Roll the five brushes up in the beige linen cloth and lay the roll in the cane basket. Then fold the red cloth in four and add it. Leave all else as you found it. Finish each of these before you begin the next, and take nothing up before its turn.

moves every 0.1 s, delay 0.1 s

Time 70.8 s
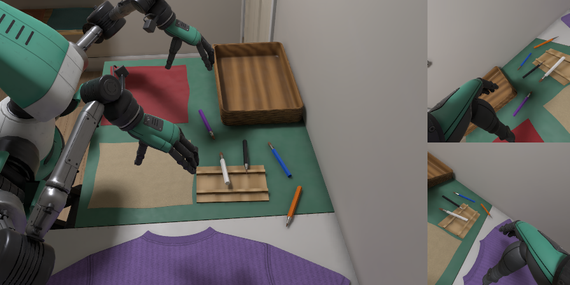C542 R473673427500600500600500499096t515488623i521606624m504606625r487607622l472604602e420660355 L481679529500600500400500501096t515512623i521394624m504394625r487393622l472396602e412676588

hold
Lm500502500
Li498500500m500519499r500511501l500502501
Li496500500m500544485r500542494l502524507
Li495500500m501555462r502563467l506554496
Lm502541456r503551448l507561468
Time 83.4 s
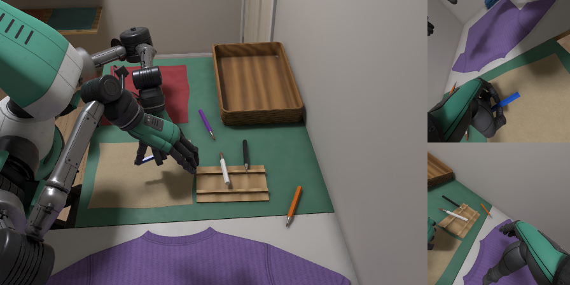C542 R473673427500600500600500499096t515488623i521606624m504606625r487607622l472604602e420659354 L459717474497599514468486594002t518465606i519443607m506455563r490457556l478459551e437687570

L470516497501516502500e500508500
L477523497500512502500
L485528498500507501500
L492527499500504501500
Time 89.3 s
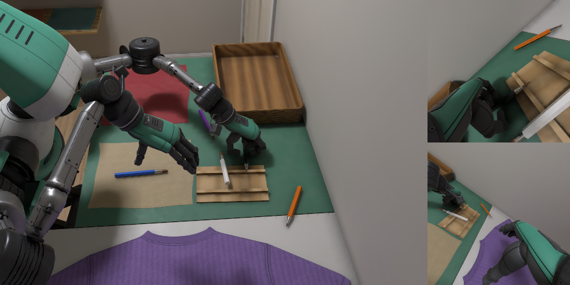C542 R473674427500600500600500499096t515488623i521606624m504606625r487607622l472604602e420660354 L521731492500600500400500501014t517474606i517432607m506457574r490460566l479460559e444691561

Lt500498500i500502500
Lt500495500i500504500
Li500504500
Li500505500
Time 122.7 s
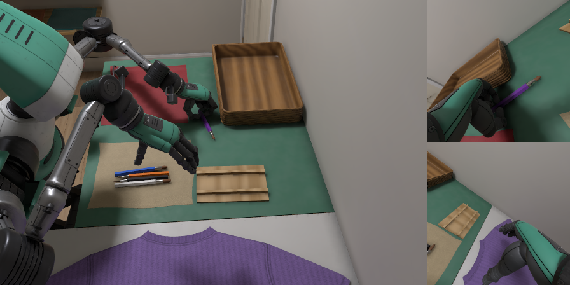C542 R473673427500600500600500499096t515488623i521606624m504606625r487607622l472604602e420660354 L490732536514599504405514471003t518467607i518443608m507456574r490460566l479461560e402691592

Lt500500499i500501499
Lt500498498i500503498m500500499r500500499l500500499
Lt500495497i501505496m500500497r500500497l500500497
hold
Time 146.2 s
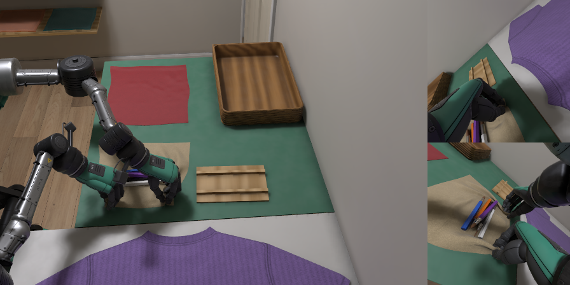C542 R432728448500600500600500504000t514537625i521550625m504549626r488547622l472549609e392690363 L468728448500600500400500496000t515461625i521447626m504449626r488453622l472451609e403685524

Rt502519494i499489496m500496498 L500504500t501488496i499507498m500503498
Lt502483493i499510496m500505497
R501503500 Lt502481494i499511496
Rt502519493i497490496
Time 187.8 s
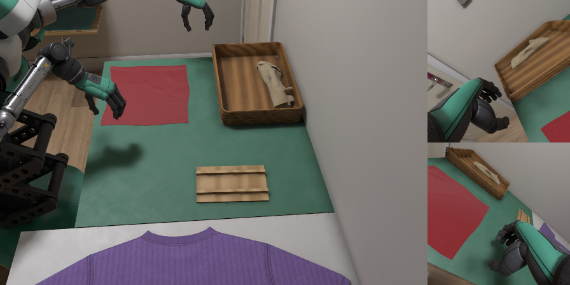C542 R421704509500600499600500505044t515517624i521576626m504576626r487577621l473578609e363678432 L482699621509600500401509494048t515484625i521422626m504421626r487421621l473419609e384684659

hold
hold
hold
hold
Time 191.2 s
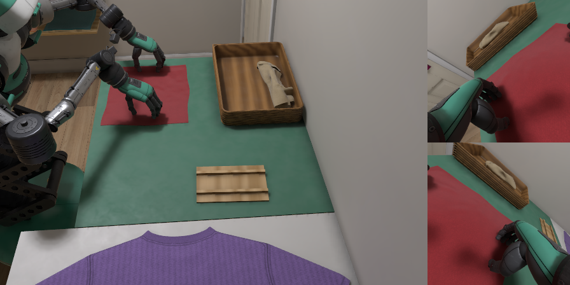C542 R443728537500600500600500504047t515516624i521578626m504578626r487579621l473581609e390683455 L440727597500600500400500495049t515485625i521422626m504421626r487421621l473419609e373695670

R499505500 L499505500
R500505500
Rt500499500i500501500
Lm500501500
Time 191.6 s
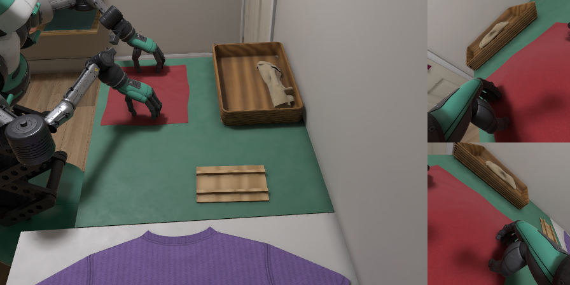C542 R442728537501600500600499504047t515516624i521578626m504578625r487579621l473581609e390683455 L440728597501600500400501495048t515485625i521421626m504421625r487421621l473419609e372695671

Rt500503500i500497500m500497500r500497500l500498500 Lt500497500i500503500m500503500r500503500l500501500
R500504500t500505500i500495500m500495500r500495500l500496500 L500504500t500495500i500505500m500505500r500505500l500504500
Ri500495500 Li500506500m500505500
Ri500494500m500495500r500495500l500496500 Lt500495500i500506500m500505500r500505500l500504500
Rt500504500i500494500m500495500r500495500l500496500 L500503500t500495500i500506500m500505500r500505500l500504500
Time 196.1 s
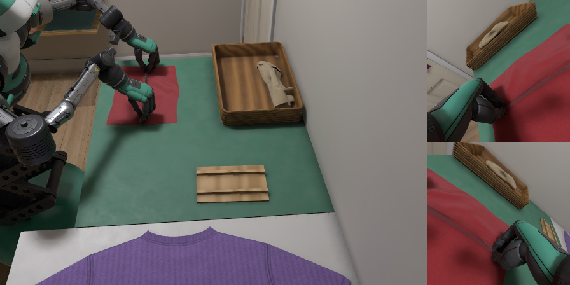C542 R442728537500600500600500504000t515534624i521549625m504550625r487547622l473549610e390683455 L439728597500600500400500495000t515463625i521450625m504449625r487453622l473451610e372695671

R501490500 L501490500
R500485500 L500485500
R500481499 L499482500
R499481500 L499481500
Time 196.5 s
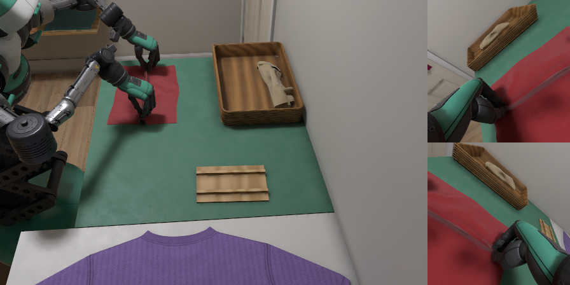C542 R443725537500600500600500504000t515534624i521549625m504550625r487547622l473549610e390682455 L440725597500600500400500495000t515463625i521450625m504449625r487453622l473451610e373694670

R500487500 L500486500
R500495500
hold
hold
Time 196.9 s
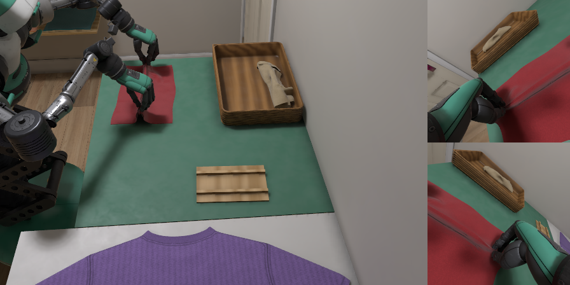C542 R442720537500600500600500504000t515534624i521549625m504550625r487547622l473549610e390680455 L440719597500600500400500495000t515463625i521450625m504449625r487453622l473451610e374692670

hold
R487484499 L487485500
R474469499 L475469499
R466459498 L467459499
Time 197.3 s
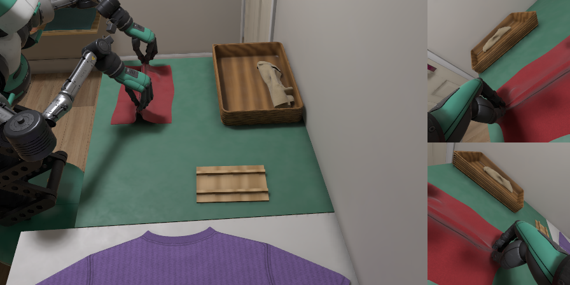C542 R441719537500600500600500504000t515534624i521549625m504550625r487547622l473549610e390680455 L438718597500600500400500495000t515463625i521450625m504449625r487453622l473451610e374692670

R466460498e494482498 L467460499
R470460499e495480500 L470460500500500501500
R478463499499500502500e497480502 L478462500500500502500
R502479500499500504500 L502478500500500504500e508488493
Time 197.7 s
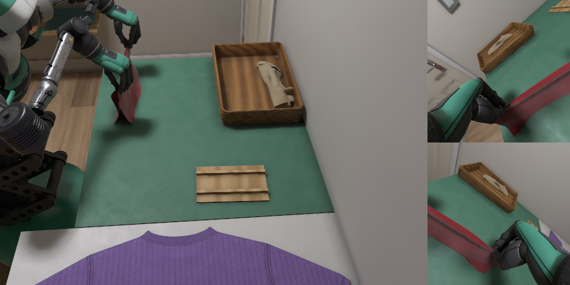C542 R427700537501600501600499504000t515534624i521549625m504550625r487547622l473549610e387673453 L424700596500600499400500495000t515463625i521450625m504449625r487453622l473451610e373686671

R528499501500500506500 L529499501500500506500e513497489
R544517502500500507500 L544517502500500507500e514504487
R545526502500500507500 L545526502500500507500
R541529502500500506500 L540529502500500506500
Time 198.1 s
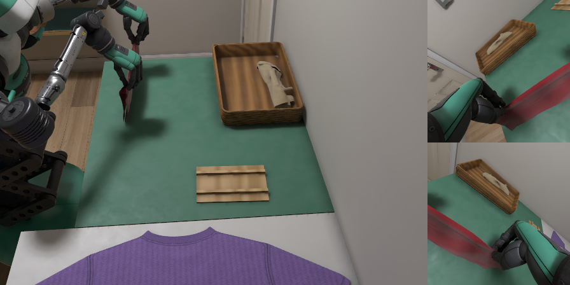C542 R437701537492600500600508504000t515534624i521549625m504550625r487547622l473549610e390672457 L435700597492600500400492495000t515463625i521450625m504449625r487453622l473451610e377684668

R538531502500500506500 L538532502500500506500
R537534501500500506500 L537534501500500506500
R536535501500500506500 L536536501499500506500
R533534501500500505500 L533534501499500505500
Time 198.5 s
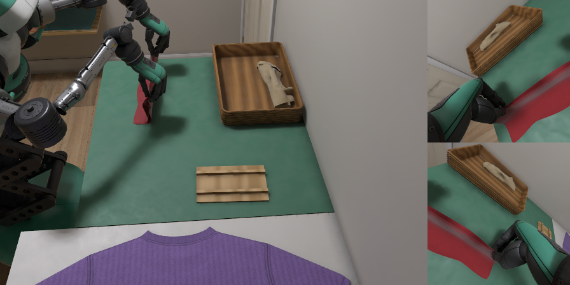C542 R452713538483599499598517504000t515534624i521549625m504550625r487547622l473549610e395677462 L449713597483598499402483495000t515463625i521450625m504449625r487453622l473451610e382688662

R529529502500500504500 L529530502500500504500
R526526501500500503500 L526526501500500503500
R522523501500500503500 L522523501500500503500t502481494i499508497
R515515500t501510497i500498499m500502500r500505501l498504500e505502509 L515515501t501488496i499500500m500498499r500495500l499496500e505501493
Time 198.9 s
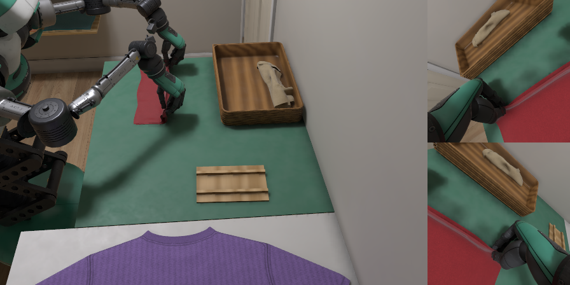C542 R463724538477597499597523504000t515534624i521549625m504550625r487547622l473549610e400682469 L460724598476597499403476496000t515463625i521450625m504449625r487453622l473451610e387692656

R507505500t501500499i500510500m500511500r500510500l498512501e502499504 L507506501t500501498i500491500m500490500r500488501l498489501
R503497500t500493500i500515500m500514500r499518500l499518500 L503498500t500510499i500485500m500489500r500481500l499484500
R503496501t500491501i500517501m500513500r500514500l501516500 L503496500t500513500i500485499m500487501l500486500
R506496501i500513500m500509501r501508500l501508499 L506495500r500490499l501492499
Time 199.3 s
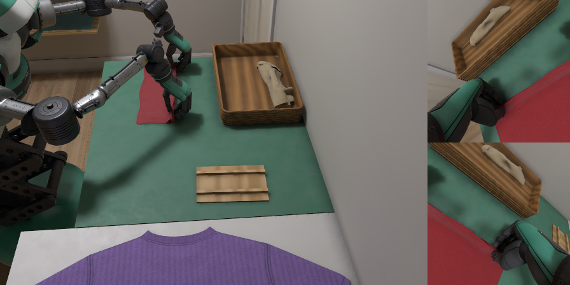C542 R466726538476597499597524504013t515532624i521559625m504561625r487560622l471563610e401682471 L464726598475597499403475496012t515467624i521440626m504440625r487439622l471439610e388692654

R509494500i500506500r501505500l501504499 L509493500i500496499l501494499
R511490500t500499500m500502500 L511491500t500501500i500499500
R511488500 L512489500
R508491501 L508492500
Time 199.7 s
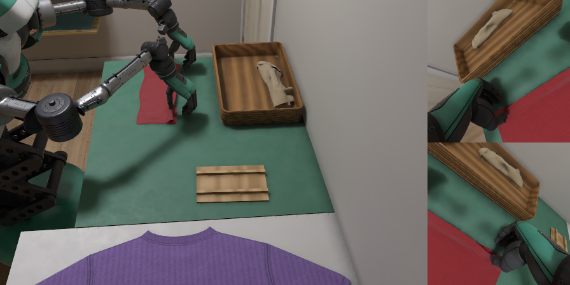C542 R470724538475597499597525504026t515526625i521568625m504567625r488567622l472570609e402682474 L467724598475597499403475496026t515474624i521432625m504433626r487432621l472431609e390691652

Li500501500
hold
hold
hold
R496488503500495499500t500495500i500505500m500505500r500505500l500505500 L499488497499505499500t500505500i500494500m500494500r500494500l500494500
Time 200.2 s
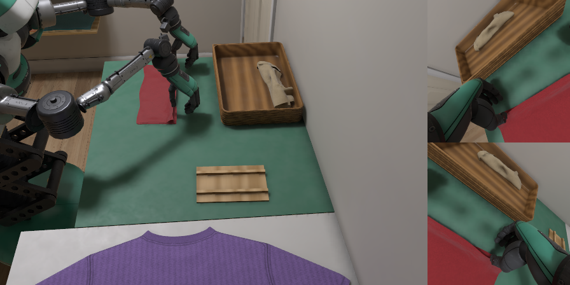C542 R472722539476597499597524504026t515527625i521568625m504568625r488568622l472570609e403681475 L469722598476597499403476495026t515474624i521433625m504433626r487432621l473430609e391690650

R493478506501490499500t500489500i500510500m500511500r500511500l500510500 L499478494499511499500t500511500i500489500m500489500r500489500l500490500
R489479509502485498500i500510500 L498478490498516498500m500490500
R488490510502482498500l500506500 L497489488498518497500l500494500
R487498512502480498500e497502493 L497497488497519497500
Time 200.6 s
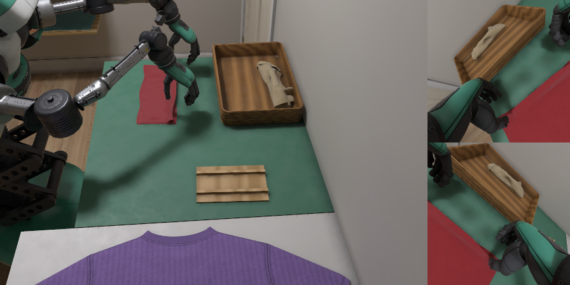C542 R469716541478598497596522519045t515517625i521577625m504578625r488578622l472579609e402679474 L468716596477597501403477511046t515483624i521423625m504423626r487422621l472421609e391688649

R488500513502480498500e497502493 L498499488497519497500
R487500512503481498500 L497499488497519498500
R487500511503481498500 L497500487498519498500
R487499511503481498500 L497499488498519497500
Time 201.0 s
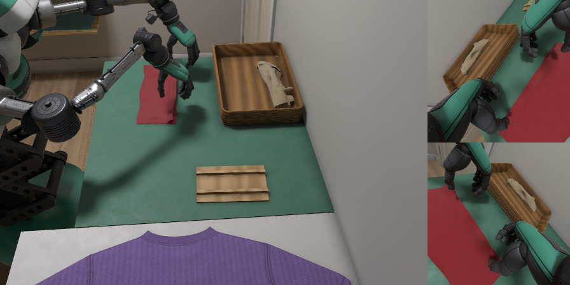C542 R464716546482598495588518545048t515516625i521578625m504578625r488579622l472580609e401680472 L468715591481598503409482537048t515485624i521422625m504422626r487421621l472419609e391690650

R487499512503480498500 L497500488498519497500
R487500512502480498500 L497499488497519498500e501501498
R488500512502481498500 L498499488497519498500
R488500511503481498500 L497499488497519497500
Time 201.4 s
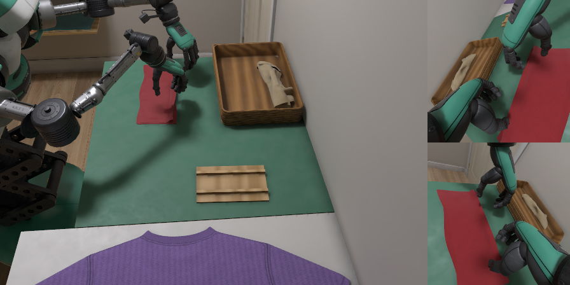C542 R459716551487599494572514568048t515516625i521578625m504578625r488579622l472580609e401683470 L467715586486599504422486560048t515485624i521422625m504422626r487421621l472419609e392691649

R487500511503481498500 L497499488497519497500
R487499511503481498500e500503500 L497500488498519498500
R487500512502481498500e500502501 L497500488498519498500
R487499512503480498500 L497499488497520497500
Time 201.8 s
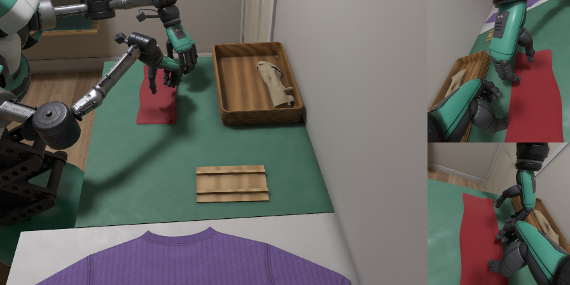C542 R455716555491599495552509585048t515516625i521578625m504578625r488579622l472580609e401685470 L466715581490599505440490579048t515485624i521422625m504422626r487421621l472419609e393693647

R487500512503480498500 L498499488497519497500
R487500511503481498500 L498500488498519498500
R487500511502481498500 L498500487498519498500
R487500512502481498500 L497501487498520497500
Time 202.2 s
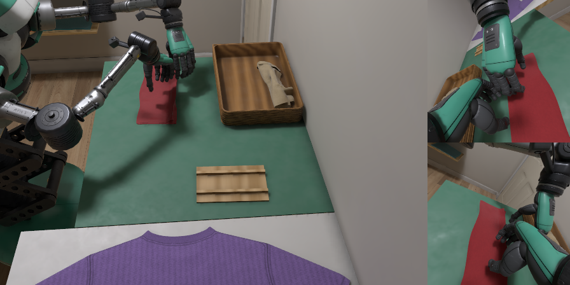C542 R450716560496600496528505596048t515516625i521578625m504578625r488579622l472580609e401687471 L465715576495600503463495593048t515485624i521422625m504422626r487421621l472419609e395694642

R486500513502481498500 L497501487497519497500
R484503514502481498500 L497503486497519498500
R484504515502483498500 L497503484498517498500
R489504510502489499500 L497503489499511498500
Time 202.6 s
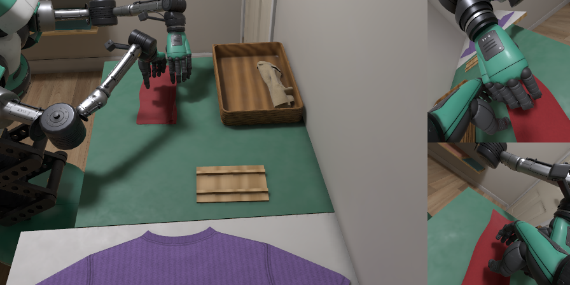C542 R444717565500600499502501600048t515516625i521578625m504578625r488579622l472580609e402690475 L465716570499600500489500599048t515485624i521422625m504422626r487421621l472419609e397694636

hold
hold
R499499500
hold
R498505500 L499505499
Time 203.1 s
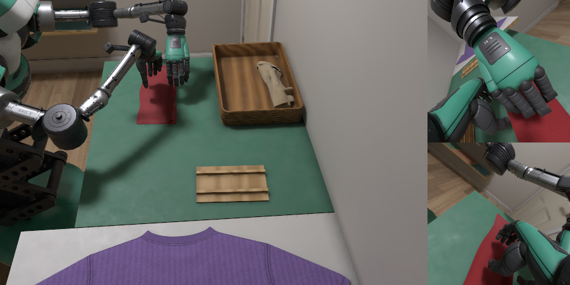C542 R442717567500600500495500600048t515516625i521578625m504578625r488579622l472580609e403691476 L464717568500600500496500600048t515485624i521422625m504422626r487421621l472419609e398694634

R496515499 L496515499
R494524499 L494524498
R494527498 L493528498
R495521498 L495522498
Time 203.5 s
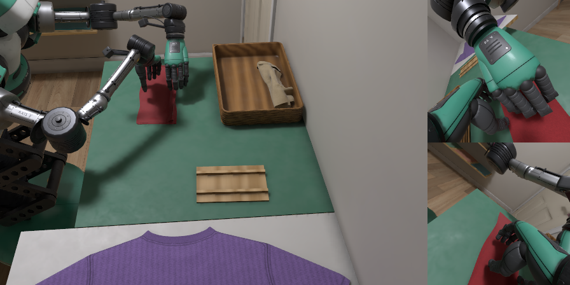C542 R441723567500600500495500600048t515516625i521578625m504578625r488579622l472580609e402694475 L463722568500600500495500600048t515485624i521422625m504422626r487421621l472419609e397698635

R497513499 L497514500
R499505500 L499506500500501500500
R499504500 L500504500
L500505500
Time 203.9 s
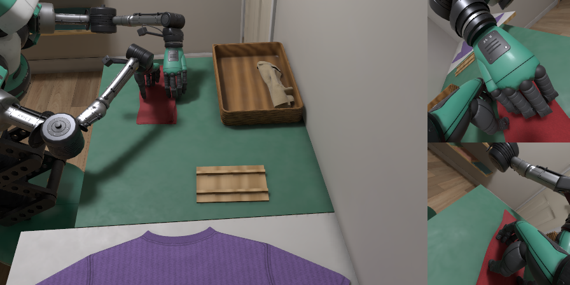C542 R440728566501600500495500600048t515516625i521578625m504578625r488579622l472580609e401697473 L462728567501600500496500600048t515485624i521422625m504422625r487421621l472419609e396701636

R500504500 Lm501499500
hold
hold
Rt501506500i500495500m500495500r500495500l500495500 L500504500t500495500i500505500m500504500r500505500l500505500
hold
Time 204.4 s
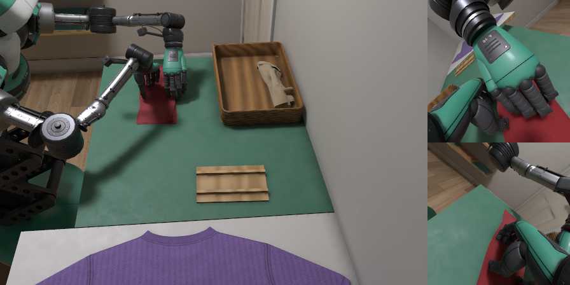C542 R439728566501600500496500600048t514515624i521578625m504578625r488579622l472580609e401697473 L462728567501600500496501600048t515485624i521422625m504422625r487421621l472419609e396702636

Rr500495500l500495500 Lr500505500l500505500
Rt501505500i500495500m500496500r500494500l500495500 Lt500496500i500505500m500504501r500505500l500505500
Rt501505500i500495500m500496500l500495500 L501503501t501496500i500505500m500504501r500505500l500505500
Ri500495500m500496500r500494500l500495500 Li500505500m500504500r500505500l500505500
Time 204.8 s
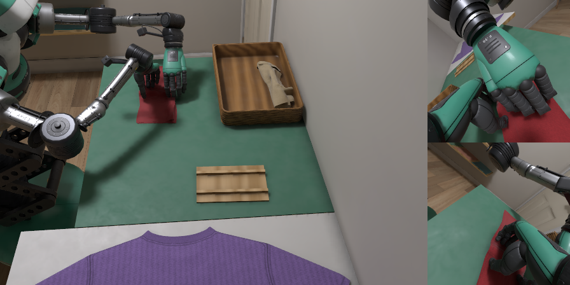C542 R439728566501600500496500600038t514519625i521573625m504572625r488571622l472573609e401697473 L461728567501600499496501600039t514481624i521427625m504428625r487428621l472426609e396702636

Rt500505500i500495500m500496500r500494500l500495500 L501504501t500496500i500505500m500505500r500505500l500505500
R501503500t500505500i500495500m500496500r500494500l500495500 Lt500496500i500505500m500505500r500505500l500505500
Rt500506500i500495500m500496500r500494500l500495500 Lt500496500i500505500r500505500l500505500
R501504500t501506500i500495500m500496500r500494500l500495500 Lt500496500i500505500m500504500r500505500l500505500
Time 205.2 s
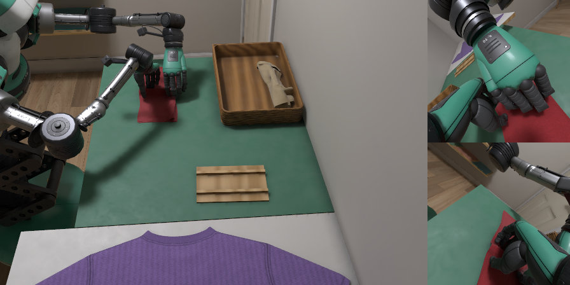C542 R439728566501600500496500600029t514523625i521567625m504567625r488564622l472567609e401697473 L461728567501600499496501600029t515477624i521432625m504433625r487435621l472433609e396702636

Rt501506500i500495500m500496500r500494500l500495500 Lt500496500i500505500m500504500r500505500l500505500
R500504500t500507500i500495500m500496501r500494500l500495500 Lt500495500i500505500m500504500r500505500l500505500
Rt500507500i500495500m500496501r500494500l500495500 Lt500495500i500505500m500504500r500505500l500505500
Rt500507500i500494500m500495500r500494500l501495500 Lt500495500i500505500m500504500r500505500l500505500
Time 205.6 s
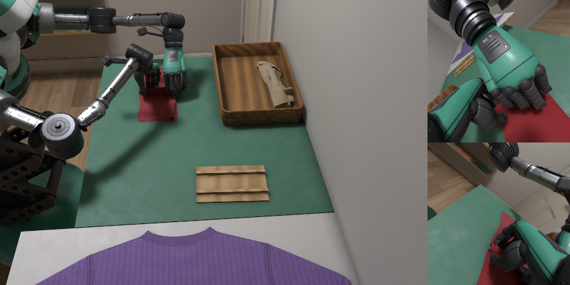C542 R439728566501600500495500600020t515528625i521562626m504563625r488557622l472561609e401697473 L461728567501600499496501600022t515474624i521437626m504437625r487440621l472438609e396702636

Rt501507500i500494500m500494500r500494500l501495500 Lt500495500i500506500m500504501r500505500l501505500
Rt501507500i500494500m500494500r500494499l500495500 Lt500494500i500506500m500504501r500505500l501505500
Rt501508499i500494500m500494500r500495499l500495500 Lt500494500i500506500m500505500r500505500l500505500
Rt501504499i500493500m500494500l500495500 L501505501t500493500i500507500m500505500r500505500l500505500
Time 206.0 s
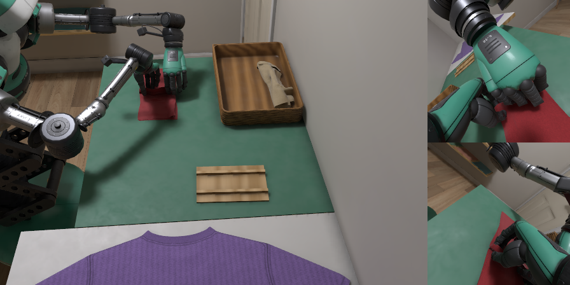C542 R439728566501600500496500600007t514533626i521556626m504556626r487550622l472554609e401697473 L461728567501600499496501600012t515469625i521443626m504442626r487447622l473445609e396701636

R501504500i500492498m500494499l500495500 Lt500492499i500508499m500506500r501505500l500505500
Ri500496499m500493499 Lt500496499i499504499m500506500
Rt501510498i500496499m500498499 L501505501t500491498i499507498m500503499
Rt501517496i500495498m501498498 Lt501484496i499509497m500503498r500501500
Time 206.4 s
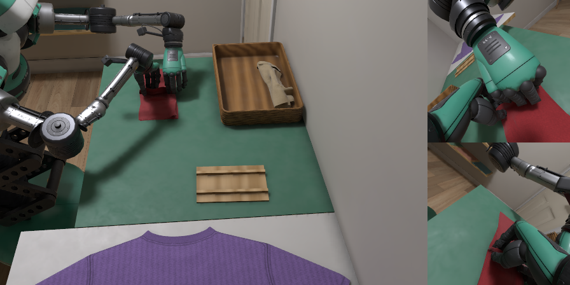C542 R439728567501600500495500600004t514532626i521550626m504550626r487548622l472549609e401697473 L461728567501600499496501600008t515469626i521447626m504446626r488452622l472451609e396701636

Rt502522493i499491496m501496497 Lt501478494i499511496m500504497
R500505500t502522493 Lt501478493i499512496
hold
R500504500 L502504501m501505498
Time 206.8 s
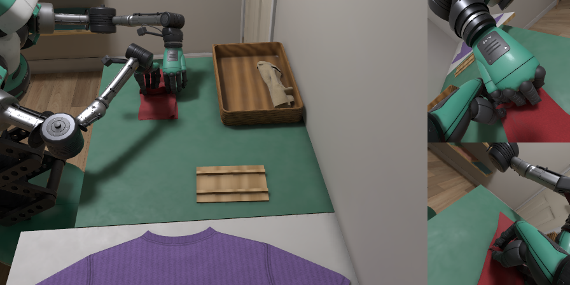C542 R439728567501600500495500600002t514534625i520551626m504552626r487549622l472549609e401697473 L461728567501600500496500600004t516466625i522448626m503446625r488453622l472451609e396701636

Lt501480493
hold
R500505500
hold
hold
R500504500 L501505502
hold
R500505500
hold
hold
R500504500
hold
R500505500
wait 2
R500504500
R500502500 L502502501
R500498500 L501498501
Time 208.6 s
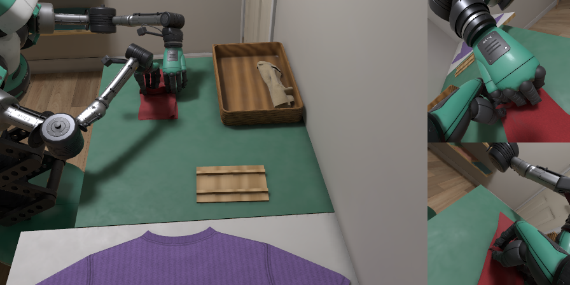C542 R439728566501600500495500600002t514535625i520552626m504552626r487549622l472549609e401697473 L461728567501600500496500600003t516465625i523448626m504446625r488453622l472451609e396701636

R500494500 L501494501
R500489500 L501489502
R500484500 L501485501t501481494
R499480500 L500481500
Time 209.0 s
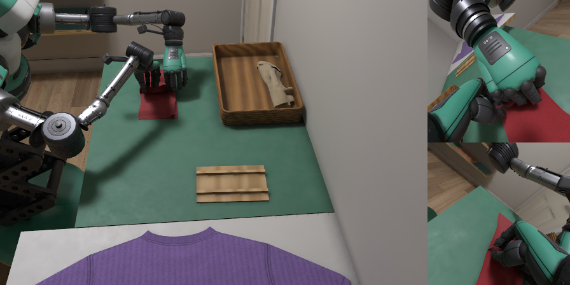C542 R440726567500600500495500600002t514535625i520552626m504552626r487549622l472549609e401696474 L462725567500600500496500600001t516464625i523449626m504447625r488453622l472451609e396700636

R499483500 L500484500
R499490500 Li497511496
R500498500 L500499500m500505498
L500500500
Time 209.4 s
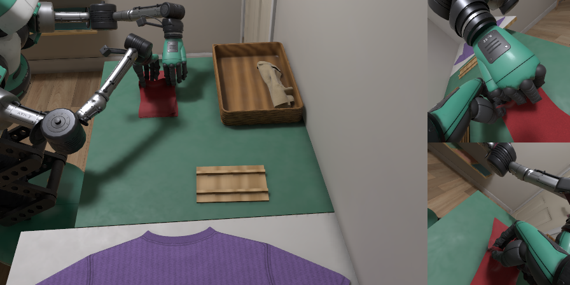C542 R439720567500600500495500600002t514535625i520552626m504552626r487549622l472549609e402694474 L462720567500600500496500600001t516464625i522449626m504447625r488453622l472451609e397697635

hold
hold
R499484511 L500485511
R499469522 L499469522
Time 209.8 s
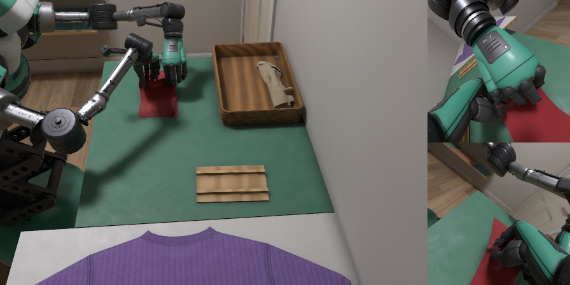C542 R440720567500600500495500600002t514535625i520552626m504552626r487549622l472549609e402694474 L462720567500600500496500600001t515464625i521448626m504448625r488453622l472451609e397697635

R498459529 L499458529
R498460529e509475529 L498460529
R499460528 L499460528
R499460526500501500500 L499460526
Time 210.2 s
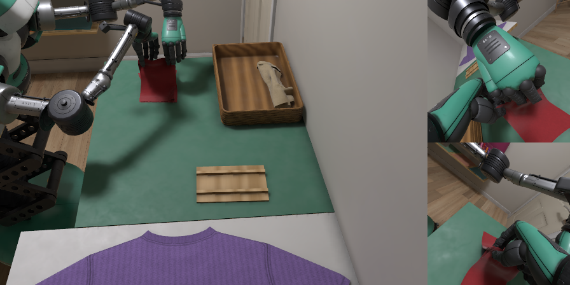C542 R439704578500600500495500600002t514535625i520552626m504552626r487549622l472549609e406687484 L461704579500600500496500600001t515464625i521448626m504448625r488453622l472451609e396691639

R498464516 L499463517
R499470503 L500469504
R501488482500500500500 L501487482
R501506466 L502506466e506498484
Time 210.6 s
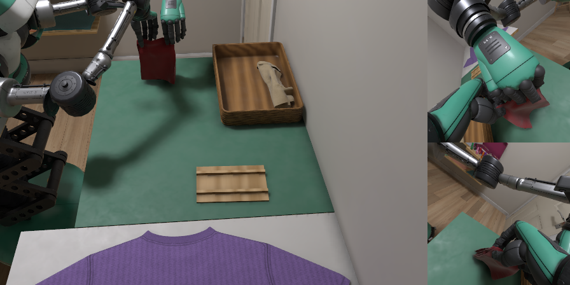C542 R439691583500600500496500600002t514535625i520552626m504552626r487549622l472549609e407678493 L461690584500600499496501600001t515464625i521448626m504448625r488453622l472451609e397683638

R502520459e493515462 L502521459
R501525460e491516462 L502525461
R500528464e489517465 L501528463
R500530465e487519468 L500530465
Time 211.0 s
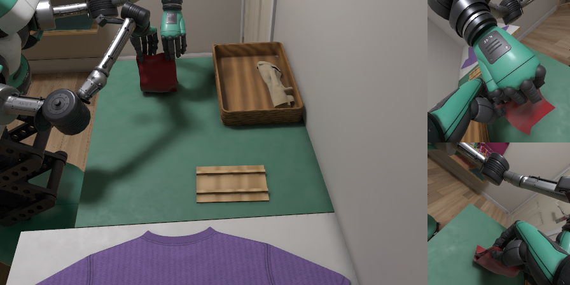C542 R440698567500600500496500600002t514535625i520552626m504552626r487549622l472549609e405683480 L462698568500600500496500600001t515464625i521448626m504448625r488453622l472451609e399685632

R500531466 L501532466
R501532467 L501534467
R501535468 L501535468
R501534469 L502534470
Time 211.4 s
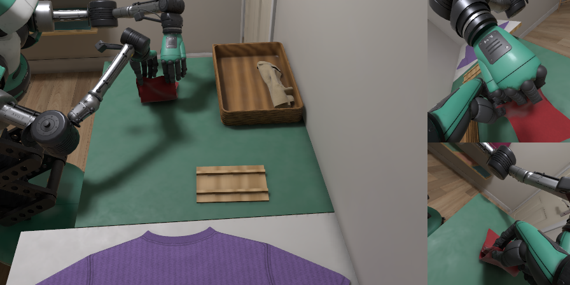C542 R440711554500600500496500600002t514535625i520552626m504552626r487549622l472549609e399690468 L462711555500600500496500600001t515464625i521448626m504448625r488453622l472451609e400690625

R500529473 L501529473
R500524477 L500525477
R500521479 L500522480
R500520481 L501521482500500500500
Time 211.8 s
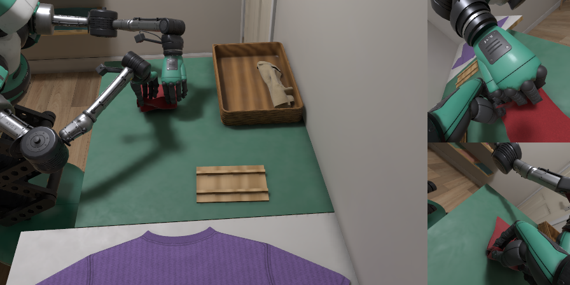C542 R440723543500600500496500600002t514535625i520552626m504552626r487549622l472549609e393696460 L462723544500600500496500600001t515464625i521448626m504448625r488453622l472451609e400695618

R500513488e492502490 L501513488
L500506495
R500501499
hold
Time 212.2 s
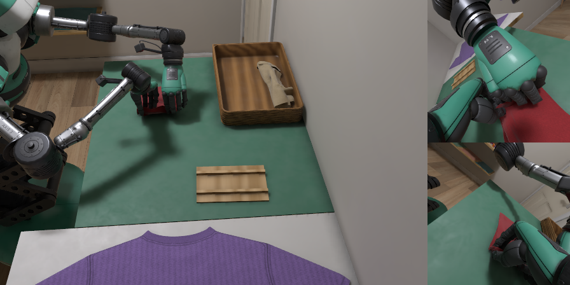C542 R440727539500600500496500600002t514535625i520552626m504552626r487549622l472549609e390698456 L463727540500600500496500600001t515464625i521448626m504448625r488453622l472451609e400697614

hold
hold
hold
R500485511 L500486511
R499470521 L500471521
